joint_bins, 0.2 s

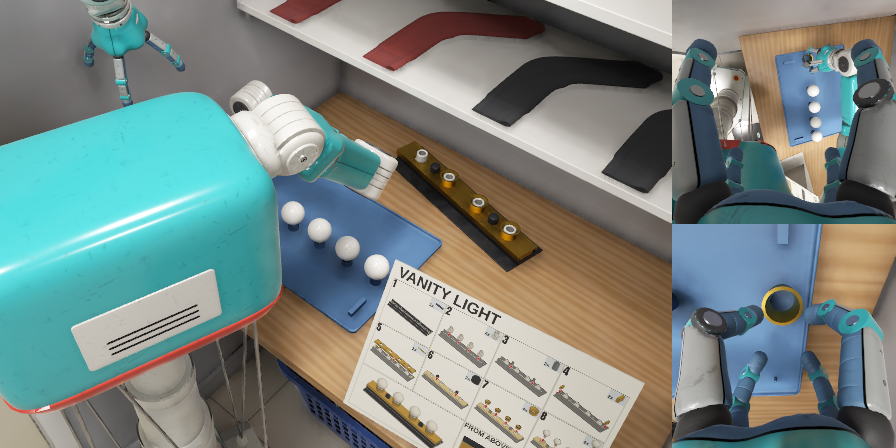R joints 10 44 -17 107 46 -96 52, 371 -369 71, 3 3 -100, 91 -42 2, 51, tips 0 -32 123, 32 0 123, 0 32 123, -32 0 123. L joints 153 20 -94 94 133 -59 -117, 272 -140 510, 32 -19 -93, 78 -50 37, 126, tips 0 73 123, 73 0 123, 0 -73 123, -73 0 123. Torso joints 605. Base. Camera -698 70 1157, 58 -36 -73, -51 -86 2

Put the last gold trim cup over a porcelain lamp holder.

124 125 126 125 123 137 126 106 128 127 128 128 128 128 128 128 128 128 128 128 128 128 128 128 128 128 128 255 128 128 128 128 128 128 128 128 128 128 128 128 128 128 128 128
